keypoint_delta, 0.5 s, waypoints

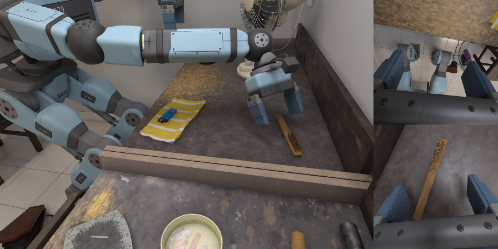R 198 303 482, 24 82 -52, -91 0 -42, 93. L -53 146 875, 0 100 0, -25 0 -97, 94. Camera 357, -4 55 84, 100 8 0

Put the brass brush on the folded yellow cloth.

R500531505492501496509501503 L500500500
